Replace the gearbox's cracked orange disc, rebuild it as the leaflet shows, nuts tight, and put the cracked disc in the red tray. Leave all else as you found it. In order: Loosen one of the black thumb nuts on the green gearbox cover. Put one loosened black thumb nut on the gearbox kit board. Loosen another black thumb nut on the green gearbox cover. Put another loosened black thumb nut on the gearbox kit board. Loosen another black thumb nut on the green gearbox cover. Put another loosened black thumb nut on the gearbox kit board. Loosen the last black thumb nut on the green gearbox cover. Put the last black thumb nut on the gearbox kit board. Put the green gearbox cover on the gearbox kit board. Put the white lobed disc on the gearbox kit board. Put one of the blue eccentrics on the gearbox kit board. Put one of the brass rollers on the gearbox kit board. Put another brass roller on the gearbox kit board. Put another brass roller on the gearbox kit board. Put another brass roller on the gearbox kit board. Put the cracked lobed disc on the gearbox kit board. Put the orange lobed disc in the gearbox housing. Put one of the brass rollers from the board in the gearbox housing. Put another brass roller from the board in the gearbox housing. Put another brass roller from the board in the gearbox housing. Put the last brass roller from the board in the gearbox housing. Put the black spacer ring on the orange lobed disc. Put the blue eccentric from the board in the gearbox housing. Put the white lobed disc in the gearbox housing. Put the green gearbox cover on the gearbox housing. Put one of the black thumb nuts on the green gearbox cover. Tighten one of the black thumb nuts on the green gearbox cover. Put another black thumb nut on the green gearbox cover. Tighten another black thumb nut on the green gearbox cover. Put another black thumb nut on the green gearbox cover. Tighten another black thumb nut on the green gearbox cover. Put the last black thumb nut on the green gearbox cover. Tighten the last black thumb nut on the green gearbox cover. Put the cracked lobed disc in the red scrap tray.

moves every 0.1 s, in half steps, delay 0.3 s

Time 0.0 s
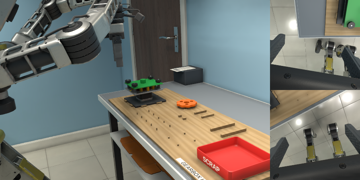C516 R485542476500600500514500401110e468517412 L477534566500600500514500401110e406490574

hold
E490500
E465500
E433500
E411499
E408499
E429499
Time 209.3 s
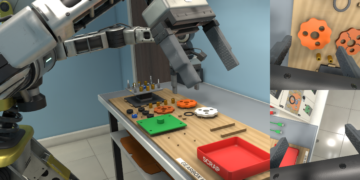C516 R531528347541583462432500426110e449516346 L545580504499600500407499463086e481525537

L500546500
L500534500
L500526500
L500514500
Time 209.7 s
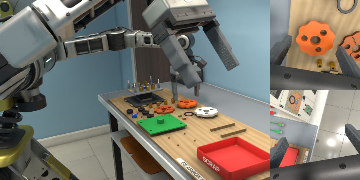C516 R531528347541583462432500427110e449516346 L545590505499600500407499463086e481528537

hold
L500500500
hold
L500500500500500498482
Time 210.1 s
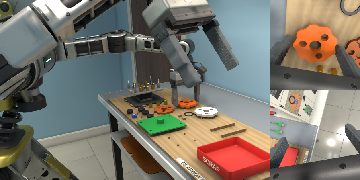C516 R531527347541583462432500426110e449516346 L545592505500600500407500463086e481530537

hold
L500500500500500500500
hold
L500496500
L500480500
L500460500
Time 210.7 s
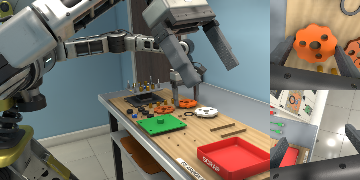C516 R531528347541583462432500426110e449516346 L545592505500600500407500463078e481530537

L500436500
L498416502
L488402509
L469404519e480444537
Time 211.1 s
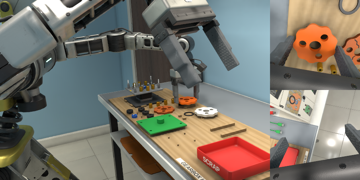C516 R531528347541583462432500427110e449516346 L545585505500600500407500463078e481527538

L440432539e467450577
L415466556
L401492568
L397500568
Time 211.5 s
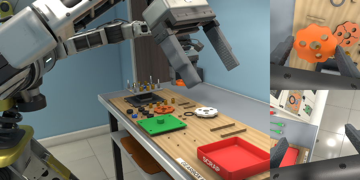C516 R531528347541583462432500426110e449516346 L541567507501600500407501463078e477516546

L397502565
L403502562e424502583
L420512553500500504500
L440524539
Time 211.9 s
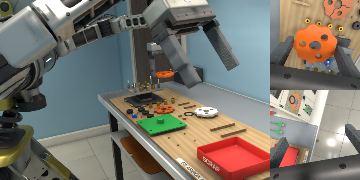C516 R531528347541583463432500426110e449516346 L520565521501600500407501463078e462515570

L467532523
L488534507
L498530500
L500522500
